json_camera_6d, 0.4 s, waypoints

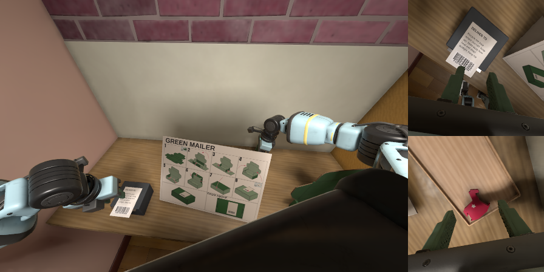R 290 98 739, -10 72 68, 29 -64 71, 67. L -293 201 445, -2 52 85, 95 -26 18, 36. Base. Camera 634, 0 -75 -67
{"right": {"position": [0.290, 0.098, 0.739], "rotation": [-0.951, -0.274, 0.146, 0.292, -0.635, 0.715], "gripper": 0.067}, "left": {"position": [-0.293, 0.201, 0.445], "rotation": [-0.312, -0.813, 0.492, 0.950, -0.257, 0.177], "gripper": 0.036}, "base": [0.000, 0.000, 0.000]}

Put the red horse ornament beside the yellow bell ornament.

{"right": {"position": [0.285, 0.111, 0.751], "rotation": [-0.951, -0.274, 0.146, 0.293, -0.637, 0.713], "gripper": 0.038}, "left": {"position": [-0.293, 0.201, 0.446], "rotation": [-0.311, -0.813, 0.492, 0.950, -0.257, 0.177], "gripper": 0.036}, "base": [0.000, -0.001, 0.000]}
